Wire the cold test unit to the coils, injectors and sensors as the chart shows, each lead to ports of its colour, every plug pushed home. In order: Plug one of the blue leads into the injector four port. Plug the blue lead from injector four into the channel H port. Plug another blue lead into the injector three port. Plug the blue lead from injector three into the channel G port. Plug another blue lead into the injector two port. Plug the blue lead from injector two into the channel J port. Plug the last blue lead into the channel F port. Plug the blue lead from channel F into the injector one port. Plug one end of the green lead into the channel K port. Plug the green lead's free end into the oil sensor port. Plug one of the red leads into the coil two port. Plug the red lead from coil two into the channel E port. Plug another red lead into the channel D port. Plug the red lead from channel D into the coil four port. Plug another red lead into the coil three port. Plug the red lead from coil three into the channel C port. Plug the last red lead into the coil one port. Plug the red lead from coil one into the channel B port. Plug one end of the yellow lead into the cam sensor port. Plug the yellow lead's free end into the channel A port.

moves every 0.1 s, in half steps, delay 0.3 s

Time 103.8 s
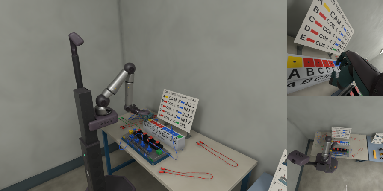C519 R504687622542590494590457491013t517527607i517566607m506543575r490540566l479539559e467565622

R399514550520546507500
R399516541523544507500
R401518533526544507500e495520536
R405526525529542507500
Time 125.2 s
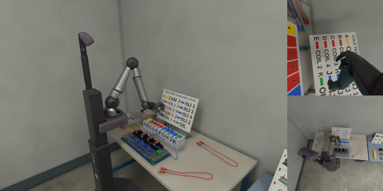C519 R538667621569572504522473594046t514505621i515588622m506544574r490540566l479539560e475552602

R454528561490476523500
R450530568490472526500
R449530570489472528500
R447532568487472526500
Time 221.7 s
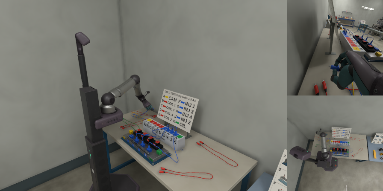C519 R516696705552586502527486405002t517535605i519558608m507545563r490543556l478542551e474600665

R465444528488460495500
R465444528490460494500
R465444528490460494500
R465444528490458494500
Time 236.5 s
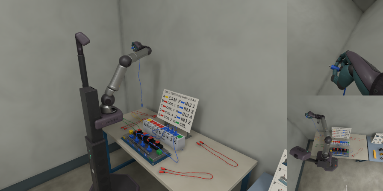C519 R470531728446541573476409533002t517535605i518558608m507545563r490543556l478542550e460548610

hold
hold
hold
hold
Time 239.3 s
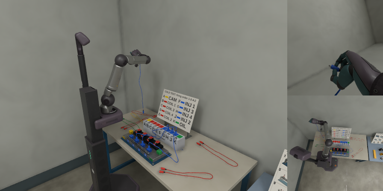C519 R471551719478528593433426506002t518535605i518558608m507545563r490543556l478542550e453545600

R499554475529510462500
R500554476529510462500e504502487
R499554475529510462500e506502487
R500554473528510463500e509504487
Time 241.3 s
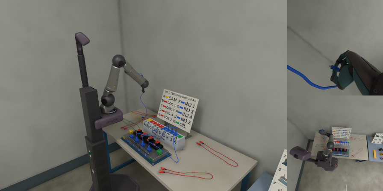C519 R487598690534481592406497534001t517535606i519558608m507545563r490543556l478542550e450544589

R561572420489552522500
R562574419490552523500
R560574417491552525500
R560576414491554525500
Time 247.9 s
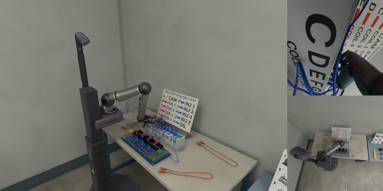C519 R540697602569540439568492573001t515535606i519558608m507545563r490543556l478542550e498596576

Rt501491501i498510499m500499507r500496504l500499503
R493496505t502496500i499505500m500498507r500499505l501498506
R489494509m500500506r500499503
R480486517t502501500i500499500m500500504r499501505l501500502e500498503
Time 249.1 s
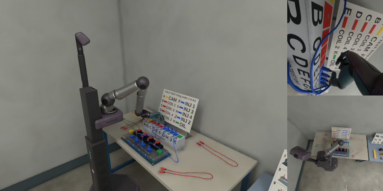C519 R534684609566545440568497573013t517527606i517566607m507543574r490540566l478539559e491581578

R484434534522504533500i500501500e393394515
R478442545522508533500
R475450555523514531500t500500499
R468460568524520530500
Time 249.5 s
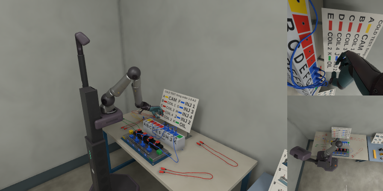C519 R532673612558561446568500574013t517527607i517567607m507543574r490540566l478539559e474562577

R465470579526524528500
R461480586526530528500e473474551
R457488590526532525500e490488544
R453498592527536524500e508500539
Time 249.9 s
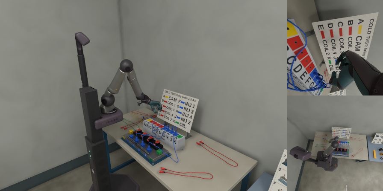C519 R528667621544574450573503568013t517527606i517567607m507543574r490540566l478539559e465553583

R447506592527538521500e523508537
R446514591527540518500
R444520590528540514500
R443528588528540511500
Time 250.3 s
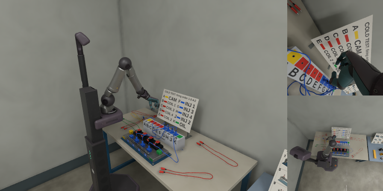C519 R519666637522587456585505553013t517527606i517567607m507543574r490540566l478539559e463550592

R443534585529538507500
R444540578529536504500
R443546573530534500500e554544554
R446550567532530497500
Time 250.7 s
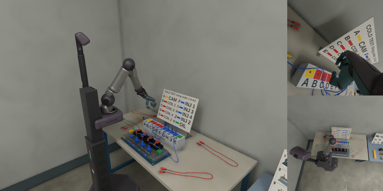C519 R510671652507594467594504534013t517527606i517567607m507543574r490540566l478539559e470554599

R448554561532526494500
R454558555534520492500
R456560549535514491500
R462562546538508491500
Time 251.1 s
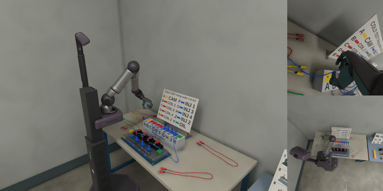C519 R501679664504598482599499517013t517527606i517567607m507543574r490540566l478539559e478561608

R467562543539504492500e553574539
R474562544541500496500e555582528
R480562546541496499500e556588518
R486562549541494502500
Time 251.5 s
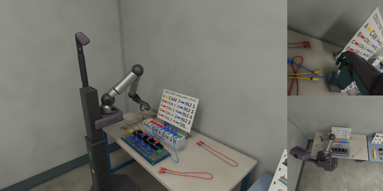C519 R496687672508600499599492510013t517527606i517567607m507543574r490540566l478539559e484568615

R489560554541490505500
R493560558540488509500
R498558562539486513500
R502558566535488518500
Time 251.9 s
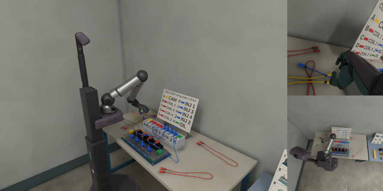C519 R493699682508597523599490511013t517527606i517567607m507543574r490540566l478539559e495585619

R502556566531488519500
R501552562524490516500e528582487
R500544554518490513500
R499532540
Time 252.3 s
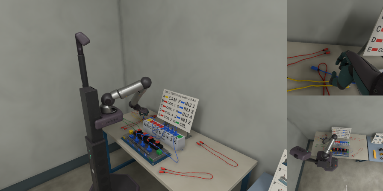C519 R493708694497591542599496516013t517527606i517567607m507543574r490540566l478539559e501599617

R499522526
R498512514
hold
hold
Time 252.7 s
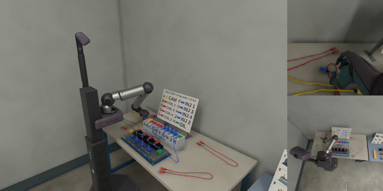C519 R492714701490587548598500520013t517527606i517567607m507543574r490540566l478539559e503608617

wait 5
R500498497
hold
hold
R499504504
R496510513
R493520526
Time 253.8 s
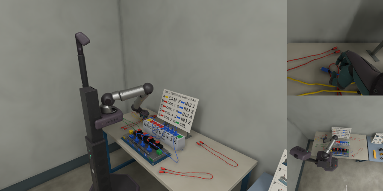C519 R492715702490587549598500520013t517527606i517567607m507543574r490540566l478539559e503609617

R492530536
R491536540
R492536539
R492534530
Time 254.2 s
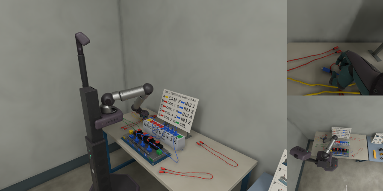C519 R492717705490587549598500520013t517527606i517567607m507543574r490540566l478539559e503610619

R494530519
R496524510
R499518504
hold
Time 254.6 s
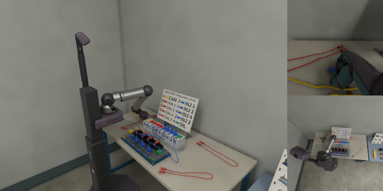C519 R491724711490587549598500520013t517527606i517567607m507543574r490540566l478539559e502617627

hold
hold
Rt500504501i500496501
hold
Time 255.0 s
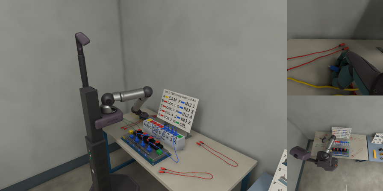C519 R491726712490587549598500520013t517527606i517567607m507544574r490540566l478539559e502619628

Ri500495500
R499502499t500502500i501495500
Rt500502500i501495500
Rt500498500i501495500
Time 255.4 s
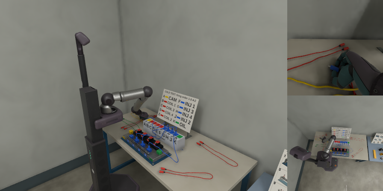C519 R491726712490587549598500520008t518531607i518563608m507544574r490540566l478539559e502619628

Rt499497500i500495500
Rt500502499i500497499
Rt501511496i502492495m500500498r500501498l501501498
Rt501519491i503486490m500500497r500500497
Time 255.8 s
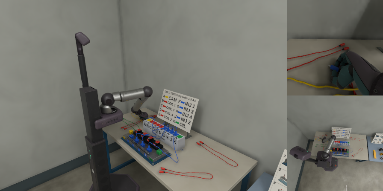C519 R491726712490587549598500520005t518530606i519557608m507544574r490540566l478539559e502619628

R500498497t502520490i504483489m500500497l501501497
R500492497i503483489m500500497r500500497
R500484497m500500497r500500497l501500498
R499472499t502517491i504484490m500500497r500500497l500500498
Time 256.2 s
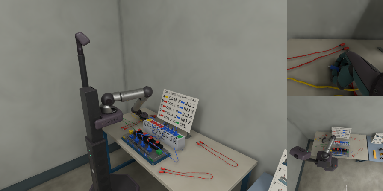C519 R491726712490587549598500520001t518534605i519556607m507544571r490540563l479540557e502619628

R499460499t501513494i502487493m500500497r500501497l500500498e500472492
R499450499t501508496i502491495m500500497l500501498e499462489
R499450499m500500497r500501497l500501498
R499458499m500500497l500501498
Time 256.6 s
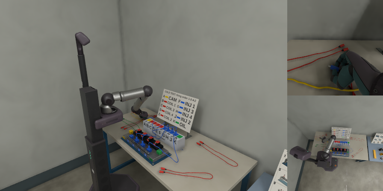C519 R491723712490587549598500520001t517534606i519557608m507544567r490540560l479540554e502616627

R500472497m500501498r500501498l500501498
hold
hold
Rr500501499
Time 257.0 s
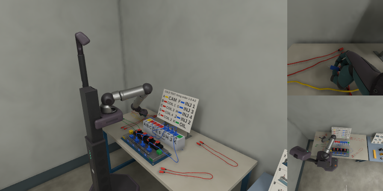C519 R491716712490587549598500520001t517534606i519557608m507544564r490541557l478541552e502612626

R499498499
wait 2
R499490499
R500482497
R498472496
R498468493500498497500
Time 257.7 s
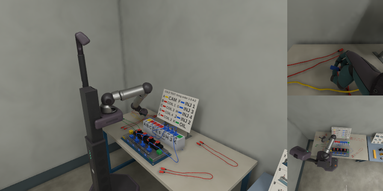C519 R491715712490587549598500520002t517534606i519557608m507545563r490543556l478542551e502610626

R500468492498494496500
R499474489497490495500
R499480486495488493500
R501488484497488492500
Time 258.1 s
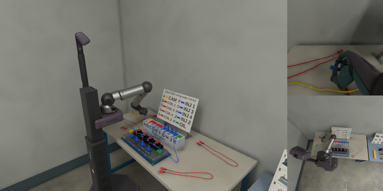C519 R491711712491587549598499520002t517534606i519557608m507545563r490543556l478542551e501606625

R499492483497486492500
R499492483497486492500
R499494483497486492500
R499494483495488490500
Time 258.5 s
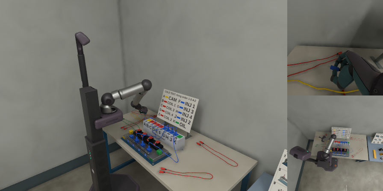C519 R491708710491588546596496527002t517534606i519557608m507545563r490543556l478542551e501602623

R499494483495488490500
R499494483495486490500e499490489
R499494483497486492500
R499494483497486492500
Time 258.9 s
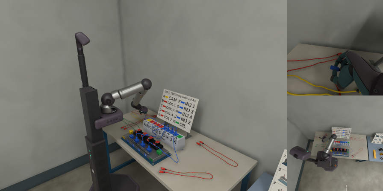C519 R491708707492590543594492534002t517534606i519557608m507545563r490543556l478542551e500599622

R496494483497488492500
R498494482495488490500
R499494483495488490500t500508496
R499494483495486490500
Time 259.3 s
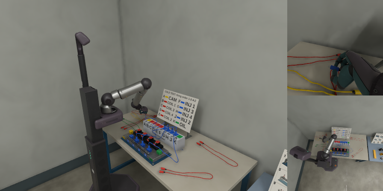C519 R491707705493591541590488541002t517534606i519557608m507545563r490543556l478542551e500598620

R499494483495486490500
R499494483495486490500
R499494483495488490500
R499494483497488492500
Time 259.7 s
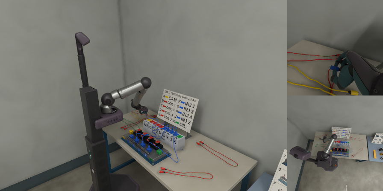C519 R491706702495592538587485547002t517534606i519557608m507545563r490543556l478542551e500596619

R498494485497488492500
R496494483497486492500
R496494483497486489500
R498494482497488489500
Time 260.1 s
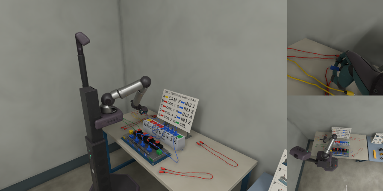C519 R491706700497593535582482554002t517534606i519557608m507545563r490543556l478542551e499593618

R499494483497488489500
R499494483497488492500
R498496485497488492500
R499496486497490492500
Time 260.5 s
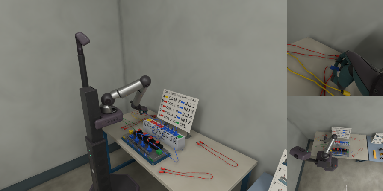C519 R490705697500594533577479560002t516534606i519557608m507545563r490543556l478542551e499592617

R499496489498492493500
R500496492498494496500
hold
hold
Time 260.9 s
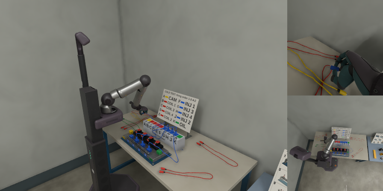C519 R490704695503595532572476565002t516534606i519557608m507545563r490543556l478542551e498590616

hold
B499499500
B493497500
B481492500
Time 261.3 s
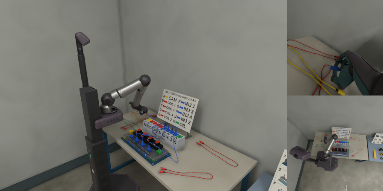C519 R491704694503595531570476567002t516534606i519557608m507545563r490543556l478542551e498590615

B467487500
B456482500
B449479500
B445477501
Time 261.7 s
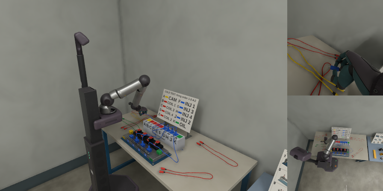C519 R487704688503595531570476567002t516534606i519557608m507545563r490543556l478542551e494590608

B446478501
B450479500
B457482500
B467487500
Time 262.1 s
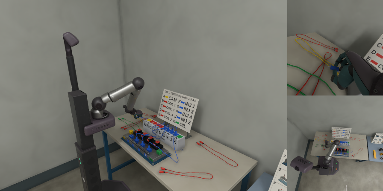C519 R473704665503595531570476567002t516534606i519557608m507545563r490543556l478542551e481590587

B480493500
hold
hold
hold
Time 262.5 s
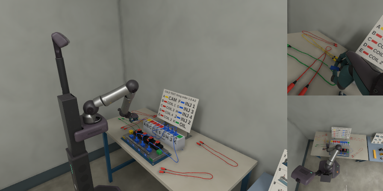C519 R465704651503595531570476567002t516534606i519557608m507545563r490543556l478542551e473590573

hold
hold
hold
hold
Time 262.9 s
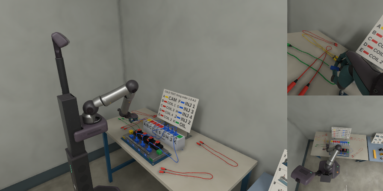C519 R466704652503595531570476567002t516534606i519557608m507545563r490543556l478542551e473590573

R498498496500498497500
R498496490498494496500
R498494482498488490500
R497492476495482485500
R497490468493476481500
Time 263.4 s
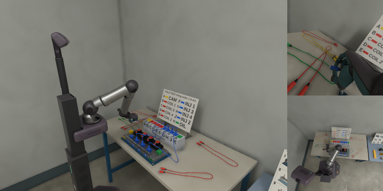C519 R465704652503595531570476567002t516534606i519557608m507545563r490543556l478542551e473590573

R497490465493472478500
R496490459493470475500
R495488458491470474500
R496488456493470472500
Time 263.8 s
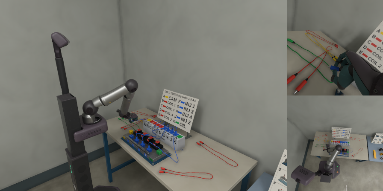C519 R465703648508595529560472575002t516534606i519557608m507545563r490543556l478542551e472587571

R496488456493470472500
R496488456493470472500
R495490458493470472500
R496490456493470472500
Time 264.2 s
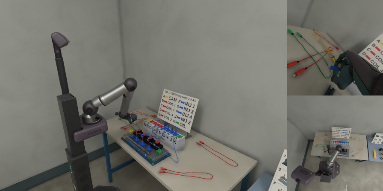C519 R465701641518595527543468585002t516534606i519557608m507545563r490543556l478542551e471584567

R495490458496470472500
R496490456496470472500
R496490456496470472500e495490466
R496490456496470472500
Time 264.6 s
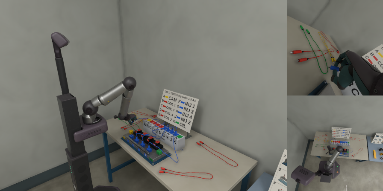C519 R465700635528592527522467592002t516534606i519557608m507545563r490543556l478542551e469581564

R495490455497472470500
R496490456497472470500
R495490455497472470500
R496490456497472470500
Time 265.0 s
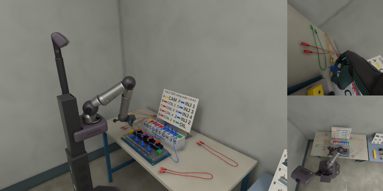C519 R465698628537588530502467594002t516534606i519557608m507545563r490543556l478542551e469579559

R495490455498472469500
R496490456498472469500
R496490456498472469500
R497492455498474469500
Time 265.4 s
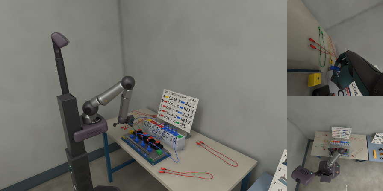C519 R465696621547581535482470594002t516534606i519557608m507545563r490543556l478542551e468578555

R497492455500474467500
R496492453501474469500
R495492455501474469500
R497492455501474469500
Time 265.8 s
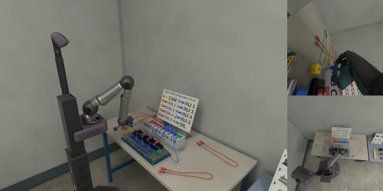C519 R465695616553574541465475590002t516534606i519557608m507545563r490543556l478542551e467577552

R497492455501474469500
R497492455502474467500
R497492455502476467500
R496494456503476470500
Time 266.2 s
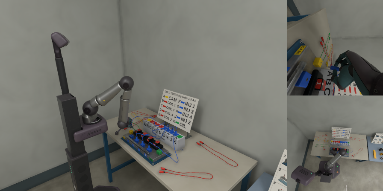C519 R465693608560562551447483583002t516534606i519557608m507545563r490543556l478542551e466577547

R498500458503478470500
R498512466503482476500
R498522472503486481500
R499530483501490487500
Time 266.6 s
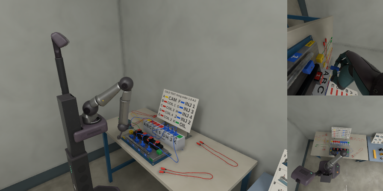C519 R465691601562551560434493575002t516534606i519557608m507545563r490543556l478542551e466578543

R498534490
R498526496
R499518499
R499508499
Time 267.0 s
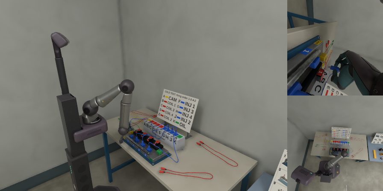C519 R465694597562544565428499569002t516534606i519557608m507545563r490543556l478542551e469583540

hold
hold
hold
hold
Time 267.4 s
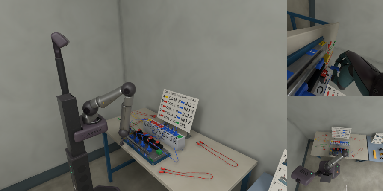C519 R465697597562543565427500569002t516534606i519557608m507545563r490543556l478542551e470586540

hold
R497500500
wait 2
R496512502
R494524500
R494526500
R496522499
R497518500
